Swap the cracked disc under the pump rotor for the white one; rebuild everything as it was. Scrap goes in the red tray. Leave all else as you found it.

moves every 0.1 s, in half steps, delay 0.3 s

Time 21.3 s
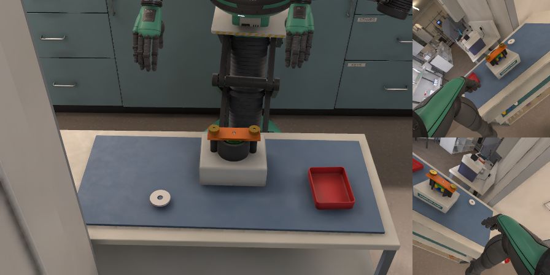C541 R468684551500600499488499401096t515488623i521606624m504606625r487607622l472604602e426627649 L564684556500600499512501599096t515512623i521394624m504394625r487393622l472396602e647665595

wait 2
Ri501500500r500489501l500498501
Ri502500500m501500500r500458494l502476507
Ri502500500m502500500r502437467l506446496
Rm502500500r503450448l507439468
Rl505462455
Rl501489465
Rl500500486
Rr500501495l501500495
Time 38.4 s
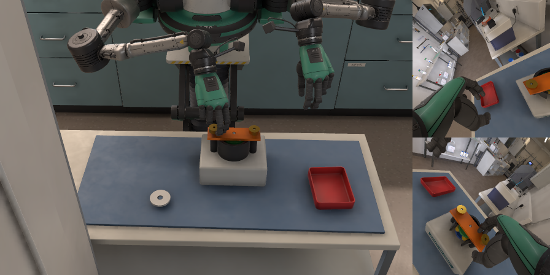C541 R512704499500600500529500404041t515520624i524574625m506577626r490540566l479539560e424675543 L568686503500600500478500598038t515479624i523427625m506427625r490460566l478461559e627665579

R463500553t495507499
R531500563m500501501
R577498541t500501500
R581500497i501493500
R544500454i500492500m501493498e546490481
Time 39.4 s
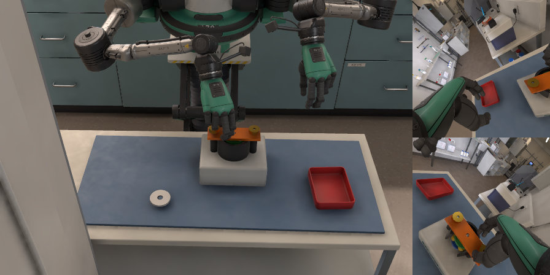C541 R512704492500600500530501405039t517519625i524572625m507573625r490540566l479539560e425674543 L570686504499600500478500598038t515479624i523427625m506427625r490460566l478461559e627665579

R579498542e553494473
R582500495e566490469
R546500455i500492499m501493498e546492481
R473496441i500498500
R424498461
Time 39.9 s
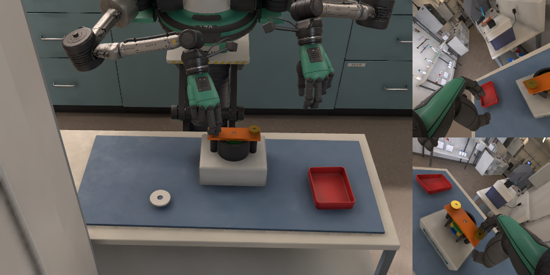C541 R507704499500600499528499404044t515521625i523580626m505580627r490540566l479539560e421675545 L568686503500600500478500598038t515479624i523427625m506427625r490460566l478461559e627665579

R425502511i500501500m500501500
R461500552t494506499
R531500563
R579498542e555494475
R582500495t501500500i501493500e564490470
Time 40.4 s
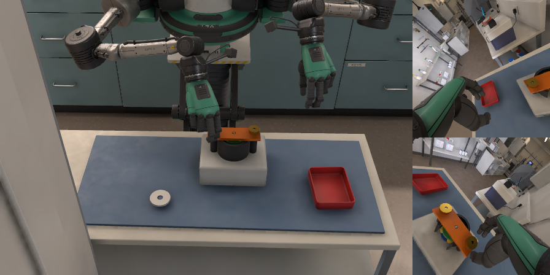C541 R503704492500600500529500404039t516519625i524573625m506573625r490540566l479539560e418675546 L569686504500600500478500598038t515479624i523427625m506427625r490460566l478461559e627665579

R544500454i501492499m501493499
R473498441i500498500
R424498461
R427500510t498501500i500501500
R461500552t493506499
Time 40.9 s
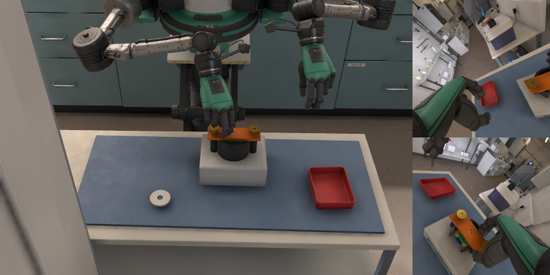C541 R514704495500600500529500404038t515521624i524573625m506574625r490540566l479539560e426674543 L570686504499600500478500598038t515479624i523427625m506427625r490460566l478461559e627665579

R530500564t498502500e506498497
R579498542e553492473
R582498495t501500500
R546500455i500491500
R475498440i500498500
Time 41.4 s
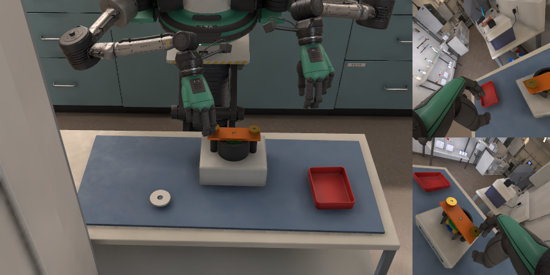C541 R503704498500600499528499404041t514520624i522580626m506573625r490540566l479539560e417675547 L568686504500600500478500598038t515479624i523427625m506427625r490460566l478461559e627665579

R424500461
R425500511i500501500
R463498553t493507499i500501500e454500522
R531500563t498502500e506496497
R577498541
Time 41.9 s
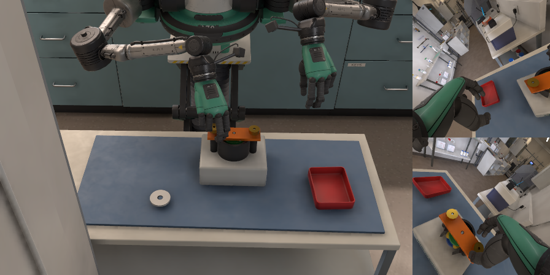C541 R507704491500600501530501405043t520515625i524572625m506573625r490540566l479539560e422675544 L570686504499600500478500598038t515479624i523427625m506427625r490460566l478461559e627665579

R582500495t501500500
R544500454i500492499
R472498440i500498500
R424500461
R427500510i500501500e437500528
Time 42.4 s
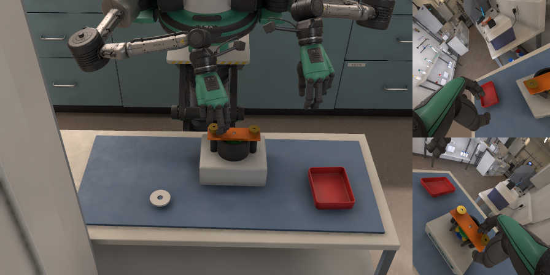C541 R512704499500600500529500404040t514520624i524574625m506576626r490540566l479539560e424675543 L569686503500600500478500598038t515479624i523427625m506427625r490460566l478461559e627665579

R466500553t497506499
R532500564t499502500
R580500544
R579500496
R540502452i500493500
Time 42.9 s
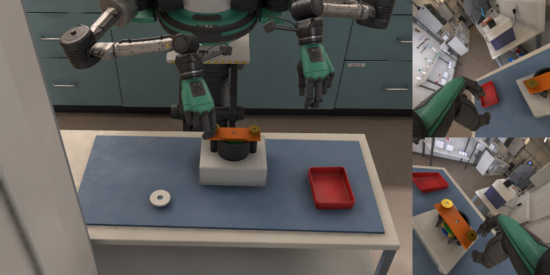C541 R501703496500600500530500404038t515520624i524573625m506573625r490540566l479539560e416675547 L568686504500600500478500598038t515479624i523427625m506427625r490460566l478461559e627665579

R470498438t500499500i500499500e493492502
R428500456e452496518
R453500497
R506504531t498507499
R528502532
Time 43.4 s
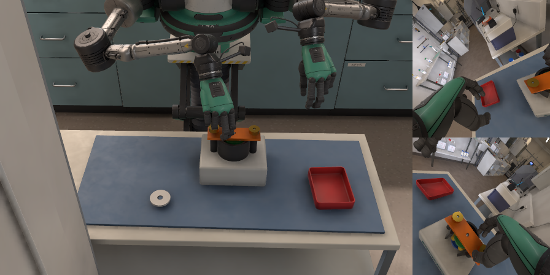C541 R511704492500600501530501405039t517519625i524572625m506573625r490540566l479539560e425674543 L570686504499600500478500598038t515479624i523427625m506427625r490460566l478461559e627665579

Rt500501500
hold
R497500500
hold
hold
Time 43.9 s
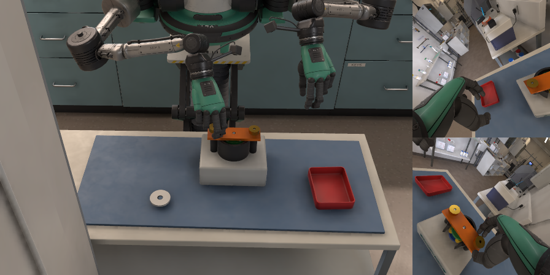C541 R508704495500600500530500405038t515521624i524573625m506573625r490540566l479539560e421675545 L569686504499600500478500598038t515479624i523427625m506427625r490460566l478461559e627665579

Rt500505500i500495500m500495500
Rt500511500i500489500m500489500
Rt500503500i500497500m500497500
Rt500505499i500498499m500498499r500500499l500500499
Rt501509498i499498499m500498499r500500497l501500497
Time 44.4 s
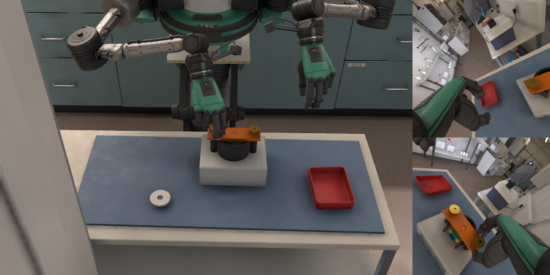C541 R508704495500600500530500405036t515521624i524572625m506572625r490540566l479539560e421675545 L569686504500600500478500598038t515479624i523427625m506427625r490460566l478461559e627665579

Rt501515496i499493498m500493498
Ri499494499r500500497l501501497
Rr500500497l501500497
Rr500500497l500500498
Rr500500497l500500498
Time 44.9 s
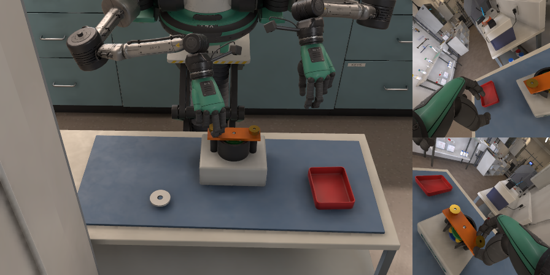C541 R508704495500600500530500405022t515528624i523566625m506565625r490540564l479539558e421675545 L569686504500600500478500598038t515479624i523427625m506427625r490460566l478461559e627665579

R500498500r500500497l500500498
R500496500
R500494500r500501498l500501498
R500492500
R500488500
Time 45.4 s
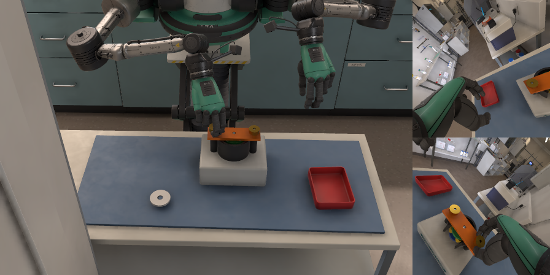C541 R508704495500600500530500405021t515529624i523565625m507565625r491540559l479539554e421675545 L569686504500600500478500598038t515479624i523427625m506427625r490460566l478461559e627665579

R500488500i500494498r499501499l500501499
R500486500
R500484500
R500486500i499494499r500501499l500501499
hold
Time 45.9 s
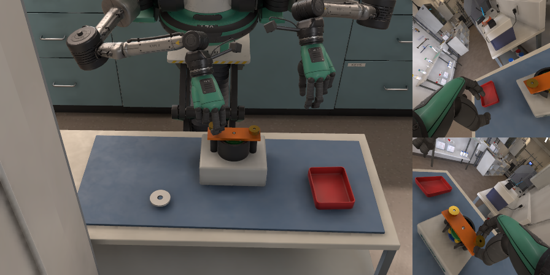C541 R508702495500600500530500405021t515529624i523565625m507565625r490541557l479541552e422674544 L569686504500600500478500598038t515479624i523427625m506427625r490460566l478461559e627665579

hold
hold
R486490506500504500500 L487500496500498500500
R468480511500506500500 L469500492500496500500
R434480517500506500500 L443498484500494500500
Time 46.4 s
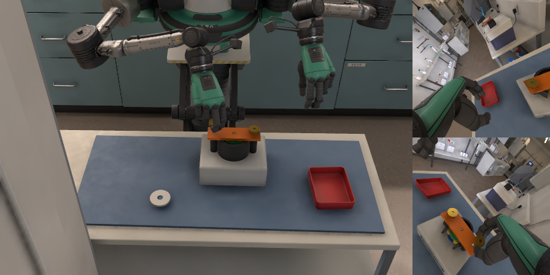C541 R508700495500600500530500405021t515529624i524566625m507565625r490542556l478542551e422673544 L569686504500600500478500598038t515479624i523427625m506427625r490460566l478461559e627665579

R409488523500506500500e424496541 L419500478499494499500e452502420
R399504528501508499500e415500554 L402506472500494497500e436502411
R402522528501508499500 L396514472e427504414
R418550524501508501500 L403534474500496500500e431512428
R440576520501508501500 L419552478499494501500
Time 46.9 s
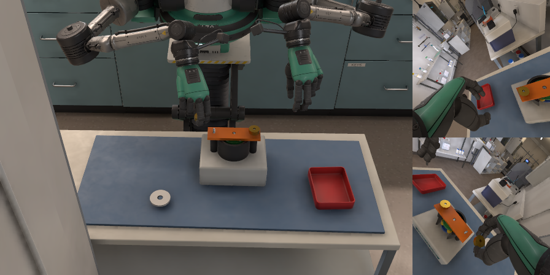C541 R496696499500600500525500403021t515529624i524566625m507565625r490542556l478542551e412672549 L558686500499600500474500597038t515479624i523427625m506427625r490460566l478461559e621666568

R463594512501506501500 L452550487
R480600506500506500500 L480536495499498501500
R493604504500508500500 L496520502500498500500
R499602504500508500500e502532513 L500508503
R500590503500506500500 L500502500
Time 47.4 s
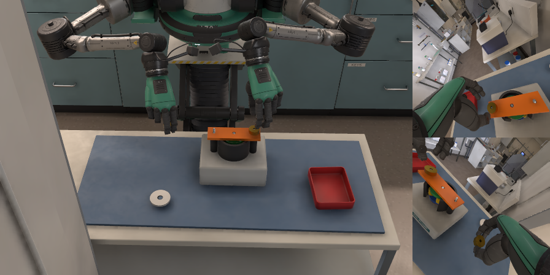C541 R476712504500600500518500402021t515529624i524565625m507565625r490542556l478542551e396678564 L536695494500600500470500595038t515480624i523427625m506427625r490460566l478461559e605669551

R500570500 L501502499
R501544501500502500500
R501518501
R500504500
hold
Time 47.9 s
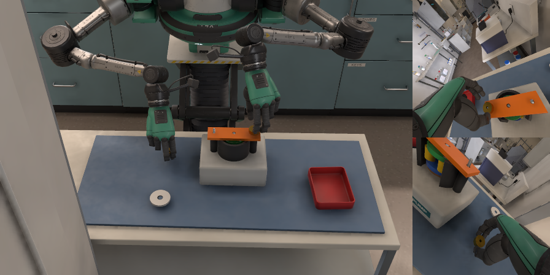C541 R475736504500600500513500401021t515529624i524566625m507565625r490542556l478542551e396687567 L535698494500600500469500595038t515480624i523427625m506427625r490460566l478461559e604671550

Rt502511497r500501500
hold
Rt501509498i499495498m499496498 L499502501
Rt500503500i500498500m500499500 L500512506
Rt499500500i500501500m500501500r500499500 L500522508
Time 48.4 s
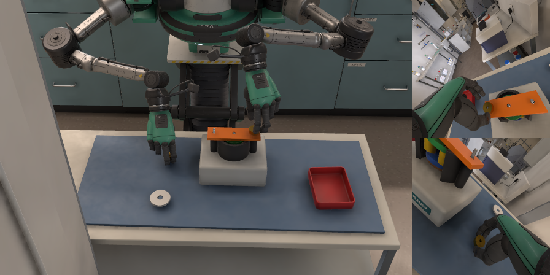C541 R475739504500600500513500401021t515529624i524565625m507565625r490543556l478542551e396688567 L536698494500600500469500595038t515480624i523427625m506427625r490460566l478461559e604671551

Rt500499499i500502500m501502500 L502524507
R500498500t500499499i500502500m500502500 L496520504
R500490500t500498500i500503500m500503500 L473512513
R500480500t500495500i500506500m500506500r500500501l500499501 L460504525
R499476501t500491500i500509500m500509500r500499502 L506500534
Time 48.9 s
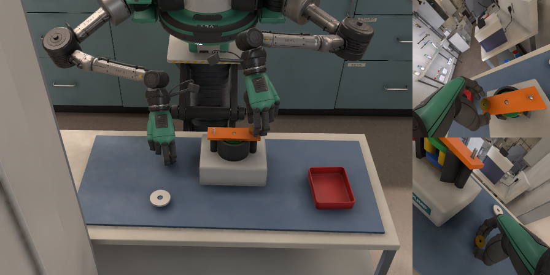C541 R475739504500600500513500401025t515527624i524567625m507567625r490542556l478542551e396688567 L536703495500600500469500595038t515480624i523427625m506427625r490460566l478461559e605672551

R499476501t500491500r500499506l501498505 L560500533
R501474501r500499505l501499504 L568502493m499512498
R504474504t500497501l501499506 L539500451i498510500m500508499e510492507
R501484501r500500502 L475498437m500501500e463494467
Rr500500502l500499503 L424500458i500501500e434498448
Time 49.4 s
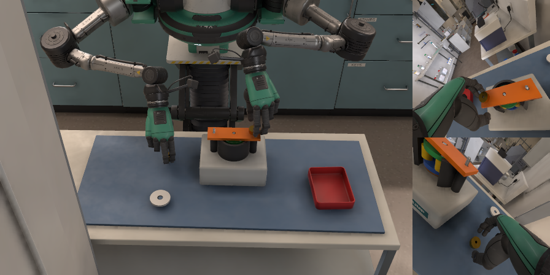C541 R475734504500600501513501401043t515518624i524576625m507576625r490541560l478540554e395686567 L538704499500600500469500595043t515480624i525419626m506425625r490460566l478461559e608673554

Rr500500502 L425500511m500498500
R497500500m500501501r500500502l500500501 L466498556t505493500
Rr500500502 L533496567t501498500
L580496544
L576502493m498510499
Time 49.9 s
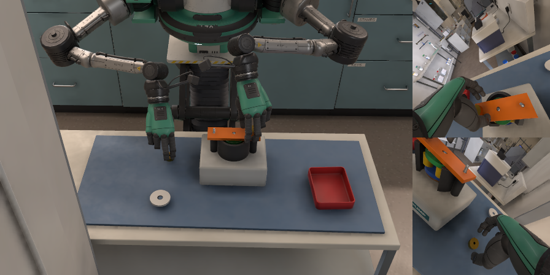C541 R475732504500600501513501401046t515516625i524577625m507577625r490541564l478539559e396685567 L529704493500600501469500595039t515481624i524427625m506427625r490460567l478461559e601673548

L539502451m499509499
L473498438i499505499m500502500e461496465
L424500458i500501500e434496448
L427498510m500499500e451500464
L466498556t505493500e491502495
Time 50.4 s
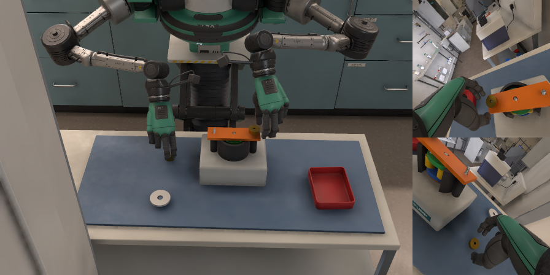C541 R476731505500600500513500401046t515516625i524577625m507578626r490541566l479539559e395685567 L541704493500600500469500595038t515480624i524427625m506428625r490460567l478461559e609673555

L533498567t501498500
L577498544
L576502493m498510498
L539502451i497509499m499509498
L473498438i498505499m500502500
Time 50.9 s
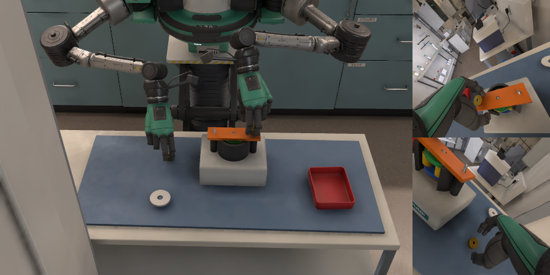C541 R475731504500600501513501401046t515516625i524577625m507578626r490541566l479539559e395685567 L534703499500600499470501595045t515479624i526423626m508416627r490460567l478461559e604673550

L423500456i499501500e432498446
L427500510m500499500
L466498556t505493500m500499500
L533498567t501498500
L579498545
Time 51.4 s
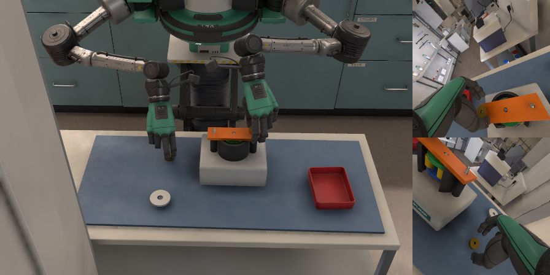C541 R475731504500600500513500401046t515516625i524577625m507578626r490541566l479539559e396685567 L532704490500600501469499595041t513483624i523427625m506428625r490460567l478461559e603673550

L576502493m498510498
L539502451m499509498
L472498437m500502500e461494465
L423498456i500501500
L427498510m500499501
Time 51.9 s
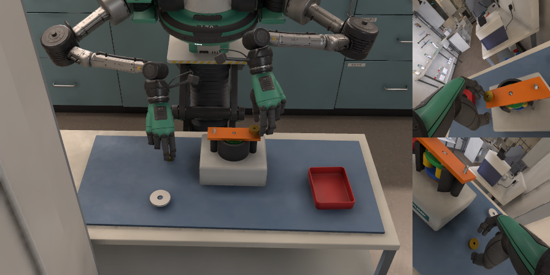C541 R476731504500600500513500401046t515516625i524577625m507578626r490541566l479539559e395685567 L541704497500600500469500595039t515479624i524425626m507426625r490460567l478461559e610674555

L466498556t506493500m500499500
L533498567t501498500
L579498545i500499500
L576502493m497510498
L537502450i497510499m499508499e510492507
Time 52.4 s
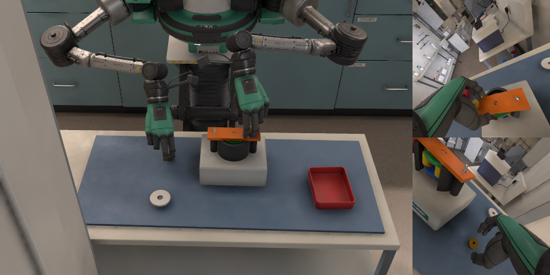C541 R475731504500600501513501401046t515516625i524577625m507578626r490541566l479539559e395685567 L530703497500600500470500595040t515480624i523427626m507423626r490460567l478461559e601674548

L472498437m500502500
L421498458i500501500m500499500
L427498510m500499500
L466498556t506493500
L533500567t502498500
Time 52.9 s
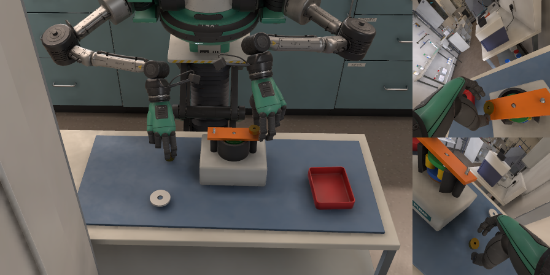C541 R476731505500600500513500401046t515516625i524577625m507578626r490541566l479539559e396685567 L537704491500600501469499595042t510484624i523427625m506428625r490460567l478461559e607673553

L577498544e570492554
L576502493t499500500m498510498
L537500450i497510499m499508499
L472498437m500502500
L427500455i500501500
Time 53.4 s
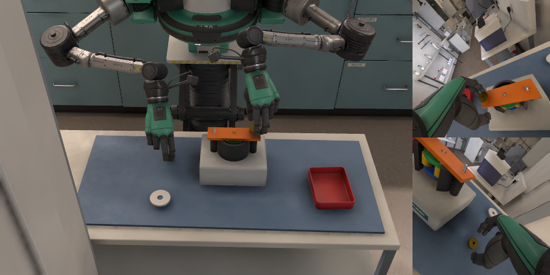C541 R475731504500600501513501401046t515516625i524577625m507578626r490541566l479539559e395685567 L539703499500600499469501595043t516479625i525419626m507424626r490460567l478461559e608674553

L453500497m500499500
L505500530t506493500
L525500535
hold
hold
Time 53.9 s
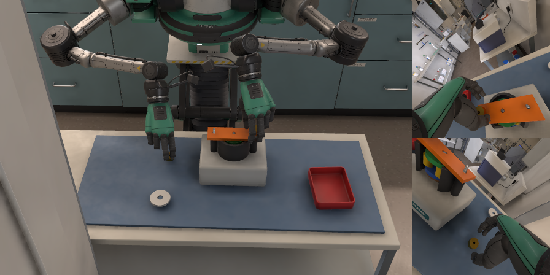C541 R475731504500600501513500401046t515516625i524577625m507578626r490541566l479539559e396685567 L533703491501600501469500595039t514481625i523427626m506427625r490460567l478461559e602674549

hold
L499500499
hold
L489498509e494494494
L461498521e477496481
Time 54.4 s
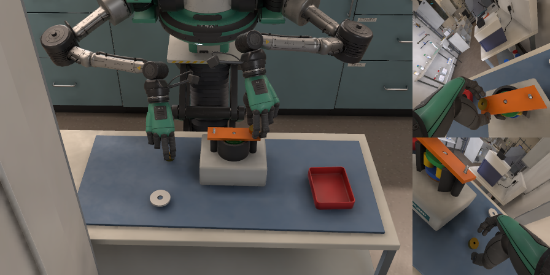C541 R475731504500600500513500401046t515516625i524577625m507578626r490541566l479539559e395685567 L535704495500600500469500595038t515479625i523427626m506427625r490460567l478461559e605674552

L478500529e493498493
L538500536
L570500514m500510499
L560502469m499513498
L509498442i498509499m500504499
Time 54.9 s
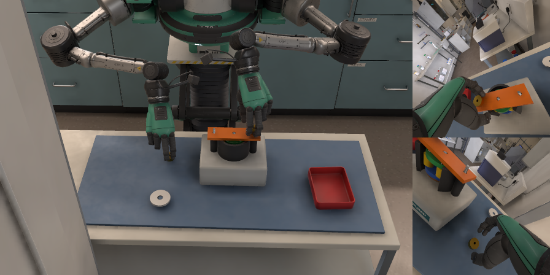C541 R475732504500600501513501401046t515516625i524577625m507578626r490541566l479539559e395686567 L532703498500600499469501595043t515479625i524427626m507417627r490460567l478461559e603674550

L444500443i500502500m500499500
L419500483
L440498537i500499500e470500479
L499498565e520496514
L562498560
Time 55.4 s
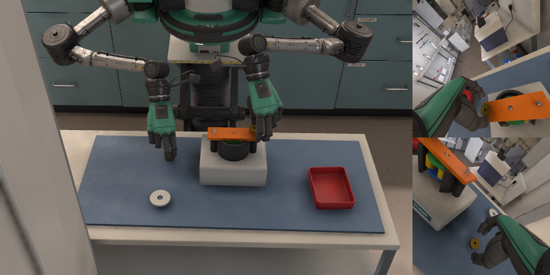C541 R476731505500600500513500401046t515516625i524577625m507578626r490541566l479539559e396685567 L534704491500600501470499595043t510486625i524428626m507428625r490460567l478461559e604674551

L584502519
L563504469m497513498
L504500440i498509499m499504499
L441498443i500502500m500501500
L420498482m500499500e440498453
